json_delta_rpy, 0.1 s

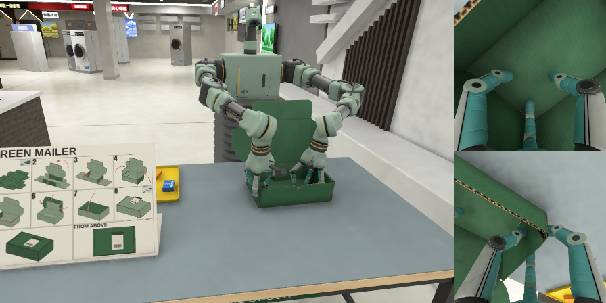R 616 -110 60, -18 8 -98, 0 -100 -8, 38, tips 0 -17 151, 27 16 148, -28 17 147. L 565 86 21, -3 -20 -98, -12 -97 20, 65, tips 0 42 146, 36 -19 146, -34 -20 146. Base. Camera 1437 -387 553, -90 18 -39, 19 98 2

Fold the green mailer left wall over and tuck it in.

{"right": {"position": {"x": 0.3, "y": -0.3, "z": 0.2}, "grip": 0.16, "index": {"index_x": -1.6, "index_y": -0.8, "index_z": -0.2}}, "left": {"position": {"x": 0.4, "y": -0.5, "z": 10.5}, "grip": 0.63, "index": {"index_x": -0.1, "index_y": -1.1, "index_z": 0.1}}}
